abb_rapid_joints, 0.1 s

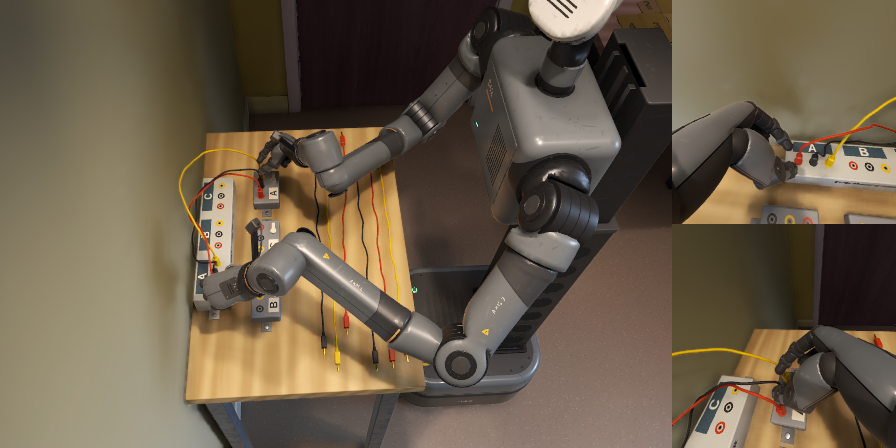R joints 21 8 -37 100 -27 -107 145, 587 -131 123, 68 9 -73, -9 -98 -20, 5, tips 15 32 123, 25 63 125, 6 44 69, -13 41 61. L joints 27 38 -25 102 34 -68 73, 663 175 142, 11 -53 -84, -91 -39 13, 6, tips 17 -30 124, 25 -62 125, 6 -44 75, -13 -40 66. Torso joints 661. Base. Camera 480 724 1187, -4 -54 -84, -100 6 1
T_ROB_R: MoveAbsJ [20.9,8.0,-36.8,100.0,-27.4,-106.6,144.7], vmax, fine, tool0;
T_ROB_R: g_MoveTo 5.1;
T_ROB_R: Set_thumb [15.5,31.6,123.1];
T_ROB_R: Set_index [24.9,62.7,124.8];
T_ROB_R: Set_middle [5.6,43.7,68.7];
T_ROB_R: Set_ring [-13.3,40.9,60.8];
T_ROB_L: MoveAbsJ [27.2,38.4,-24.6,102.4,34.3,-68.0,73.1], vmax, fine, tool0;
T_ROB_L: g_MoveTo 5.9;
T_ROB_L: Set_thumb [16.6,-30.5,123.5];
T_ROB_L: Set_index [24.9,-62.1,124.8];
T_ROB_L: Set_middle [5.6,-43.6,74.8];
T_ROB_L: Set_ring [-13.1,-40.2,66.5];
Set_torso [661.4];
Set_base [0.0,0.0,0.0];

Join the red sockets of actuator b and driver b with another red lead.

T_ROB_R: MoveAbsJ [18.9,13.7,-35.3,107.9,-24.0,-105.2,135.2], vmax, fine, tool0;
T_ROB_R: Set_thumb [15.8,31.2,123.2];
T_ROB_R: Set_index [25.0,62.2,124.7];
T_ROB_R: Set_middle [5.6,43.8,74.1];
T_ROB_R: Set_ring [-13.5,40.3,65.0];
T_ROB_L: MoveAbsJ [27.4,42.4,-26.0,108.7,32.3,-74.8,72.2], vmax, fine, tool0;
T_ROB_L: g_MoveTo 6.0;
T_ROB_L: Set_thumb [16.0,-30.0,123.0];
T_ROB_L: Set_index [24.9,-62.8,124.6];
T_ROB_L: Set_middle [5.6,-43.7,74.7];
T_ROB_L: Set_ring [-13.3,-40.3,66.0];
Set_base [0.1,0.0,0.0];
